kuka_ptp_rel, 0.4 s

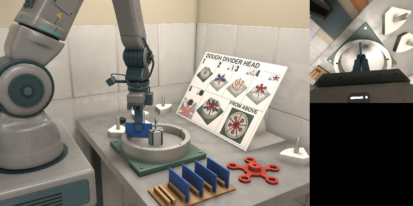R joints -8 26 17 133 -19 23 -103, 393 141 906, 0 0 -100, 59 81 0, 3. Torso joints 562. Base. Camera 23 -659 1257, 45 84 -30, 88 -47 0

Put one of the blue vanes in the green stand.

PTP_REL {A1 -1.55, A2 2.29, A3 -1.75, A4 0.13, A5 -1.69, A6 -2.51, A7 1.59}
GRIP(0.2)
